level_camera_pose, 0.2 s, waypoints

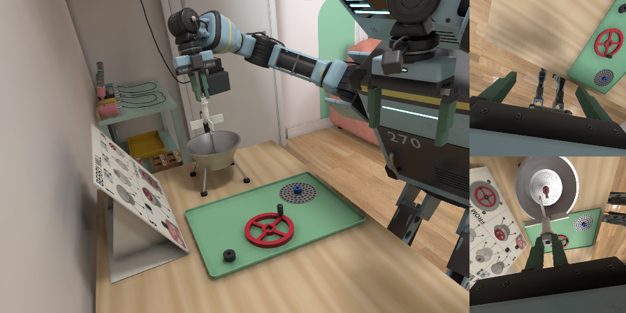R -136 276 982, 10 97 -24, 92 0 39, 15. L 260 256 541, 0 100 0, -56 0 83, 110. Base. Camera 1442, -6 45 89, 99 14 0
R466569496510597476592500539015 L565564385500600500444500583110 B500500500

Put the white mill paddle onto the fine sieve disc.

R466573502510597477593499538000
